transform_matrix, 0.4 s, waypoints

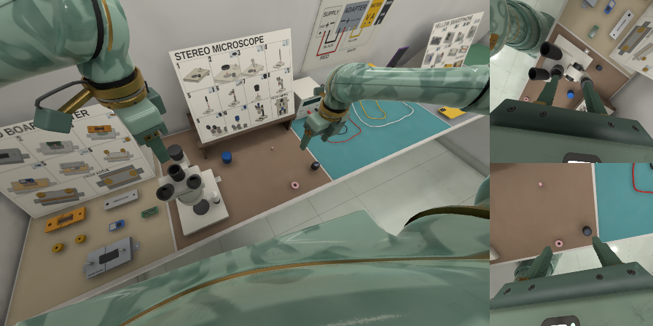R 399 -338 177, 0 0 -100, 13 -99 0, 77. L 379 101 330, -4 7 -100, 88 47 0, 48. Base. Camera 133 -19 604, 50 -15 -85, -28 -96 0
right matrix: 0.991 0.134 -0.002 0.399 0.134 -0.991 -0.002 -0.338 -0.002 0.002 -1.000 0.177; gripper: 0.077
left matrix: -0.468 0.883 -0.040 0.379 0.881 0.469 0.067 0.101 0.078 -0.004 -0.997 0.330; gripper: 0.048
base: 0.000 0.000 0.000

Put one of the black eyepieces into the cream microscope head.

left matrix: -0.869 0.471 -0.151 0.424 0.465 0.882 0.075 0.129 0.169 -0.005 -0.986 0.318
